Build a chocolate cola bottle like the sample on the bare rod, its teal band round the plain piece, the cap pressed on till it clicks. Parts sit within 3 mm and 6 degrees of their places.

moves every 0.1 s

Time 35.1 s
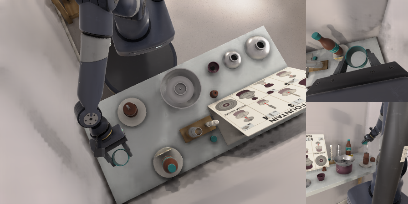C581 R473705234537569438414500449057e466618335

R504472546
R505478550
R505482552
R504485552
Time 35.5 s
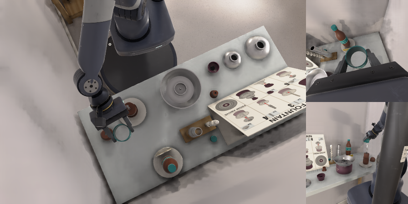C581 R475696256537569438414500449057e471610357

R504490553
R505495551501500500500
R505500539
R505504527
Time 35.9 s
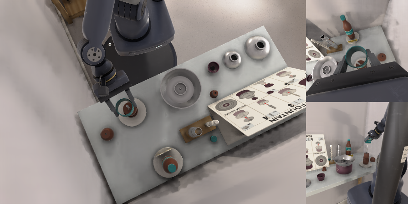C581 R477694275536569438414500449057e476608378

R503504514
hold
hold
hold
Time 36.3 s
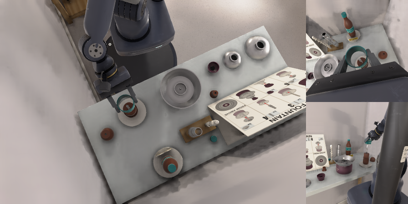C581 R477695277536570438414500449057e477608381

hold
hold
hold
R499500499
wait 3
R501514500
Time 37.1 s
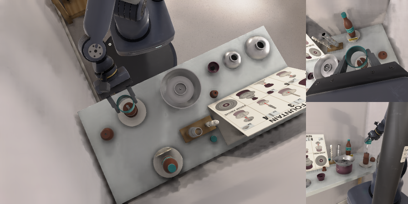C581 R477695277536570438414500449057e477608380

R501529500
R500539499
R500543500
R500536500
